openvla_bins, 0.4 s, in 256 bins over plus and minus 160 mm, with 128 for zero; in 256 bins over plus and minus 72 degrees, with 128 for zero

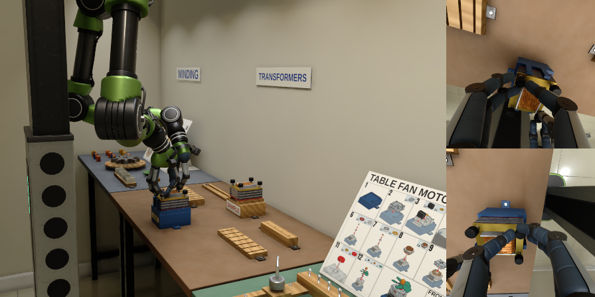R -199 143 1444, -7 98 19, -83 5 -56, 10, tips 0 -17 144, 12 2 143, -12 18 147. L -157 126 1537, -8 98 16, 58 17 -79, 12, tips 0 16 144, 12 -18 148, -12 -8 144. Base. Camera 1340, 2 -98 -17

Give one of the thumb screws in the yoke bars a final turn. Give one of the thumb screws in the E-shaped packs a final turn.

128 128 129 129 85 121 25 128 125 129 128 132 131 128 124 127 129 128 128 129 86 121 27 128 132 129 128 132 127 128 123 130 128 128 128
